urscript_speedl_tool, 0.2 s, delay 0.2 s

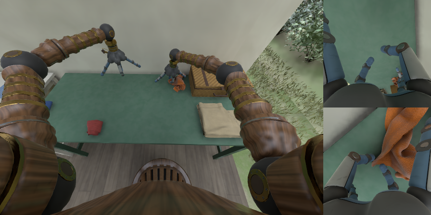R 86 716 797, -4 98 17, 23 18 -96, 27, tips 0 -23 179, 142 0 161, 0 24 179, -143 0 160. L -318 564 718, 0 100 0, -34 0 94, 36, tips 0 28 179, 146 0 157, 0 -28 179, -146 0 157. Base. Head 0 56. Camera 1553, 0 83 55, 100 0 0

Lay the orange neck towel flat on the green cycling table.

speedl(in_tool([0.001, 0.002, 0.003, -0.04, -0.01, 0.00]), a=5) # right
rq_move(241) # right
set_thumb([0.000, 0.020, -0.002]) # right
set_index([0.000, 0.000, 0.000]) # right
set_middle([0.000, -0.016, -0.002]) # right
set_ring([0.000, 0.000, 0.000]) # right
speedl(in_tool([0.000, 0.000, 0.000, 0.00, 0.00, 0.00]), a=5) # left
rq_move(208) # left
set_thumb([0.000, 0.000, 0.000]) # left
set_index([0.000, 0.000, 0.000]) # left
set_middle([0.000, 0.000, 0.000]) # left
set_ring([0.000, 0.000, 0.000]) # left
set_base([0.000, 0.000, 0.00])
set_head([0.00, 0.00])
